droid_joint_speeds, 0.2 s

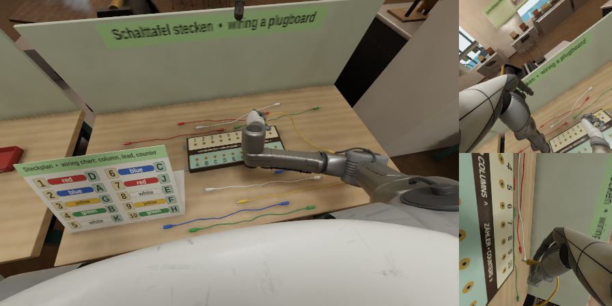R joints 28 39 -65 111 -22 -95 30, 584 -259 914, 28 -77 -57, 94 34 0, 0, tips 18 40 122, 19 63 124, 7 49 68, -11 47 60. L joints 117 32 -69 84 -98 95 -103, 553 -106 1361, 0 0 -100, -100 0 0, 73, tips 9 10 133, 16 -112 134, 6 -47 80, -11 -44 71. Torso joints 815. Base. Head -10 59. Camera 122 -14 1497, 50 -9 -86, -18 -98 0

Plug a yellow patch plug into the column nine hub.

[-0.08, -0.04, -0.08, -0.21, -0.18, 0.14, 0.13, 1.00, 0.000, 0.000, 0.000, 0.000, 0.000, 0.000, 0.000, 0.000, 0.000, 0.000, 0.000, 0.000, 0.00, 0.00, 0.00, 0.00, 0.00, 0.00, 0.00, 0.29, 0.000, 0.000, 0.000, 0.000, 0.000, 0.000, 0.000, 0.000, 0.000, 0.000, 0.000, 0.000, 0.000, 0.000, 0.000, 0.00, 0.00, 0.00]
